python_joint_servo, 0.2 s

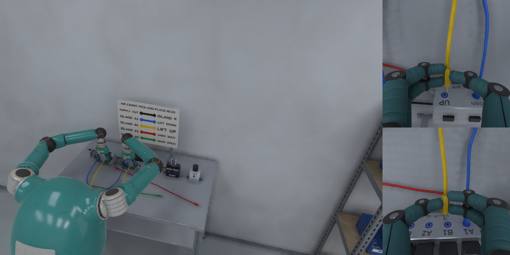R joints 95 40 -65 79 86 -94 -32, 546 -85 72, -2 0 -100, 0 100 0, 5, tips 0 -13 130, 12 9 131, -12 9 131. L joints 95 41 -66 79 86 -94 -32, 548 92 76, -1 0 -100, 0 100 0, 5, tips 0 13 129, 12 -9 131, -12 -9 131. Torso joints 451. Base. Camera -743 -681 1258, 84 13 -52, 20 -98 8
right.servo_j([1.651, 0.701, -1.138, 1.375, 1.499, -1.645, -0.560])
right.gripper.move(0.005)
right.move_thumb(0.000, -0.013, 0.130)
right.move_index(0.012, 0.009, 0.131)
right.move_middle(-0.012, 0.009, 0.131)
left.servo_j([1.664, 0.720, -1.155, 1.387, 1.507, -1.640, -0.566])
left.gripper.move(0.005)
left.move_thumb(0.000, 0.013, 0.129)
left.move_index(0.012, -0.009, 0.131)
left.move_middle(-0.012, -0.009, 0.131)
torso.move(0.451)
base.move(0.000, 0.000, 0.000)

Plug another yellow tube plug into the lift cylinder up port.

right.servo_j([1.633, 0.644, -1.157, 1.252, 1.460, -1.598, -0.633])
right.gripper.move(0.000)
right.move_thumb(0.000, 0.001, 0.121)
right.move_index(0.012, -0.004, 0.122)
right.move_middle(-0.012, -0.001, 0.125)
left.servo_j([1.644, 0.664, -1.172, 1.265, 1.468, -1.595, -0.638])
left.gripper.move(0.000)
left.move_thumb(0.000, -0.004, 0.117)
left.move_index(0.012, 0.006, 0.121)
left.move_middle(-0.012, 0.006, 0.121)
